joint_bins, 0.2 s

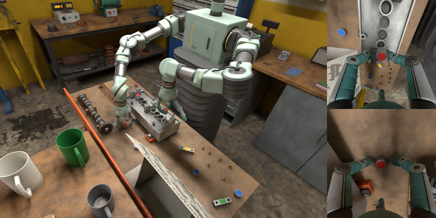R joints 77 11 -111 62 -111 74 -105, 572 -80 27, 0 0 -100, 74 -67 0, 106, tips 0 -35 146, 31 18 147, -98 56 127. L joints 90 31 -102 117 -123 95 -85, 416 109 186, -2 0 -100, -79 -62 2, 88, tips 0 22 147, 18 -10 146, -97 -56 127. Torso joints 496. Base. Camera 885 609 780, -50 -57 -65, -77 63 5

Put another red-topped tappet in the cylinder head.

128 128 128 128 128 128 128 192 128 128 128 128 128 128 128 128 128 126 127 127 127 126 127 129 130 128 128 128 128 128 128 128 128 128 128 128 128 128
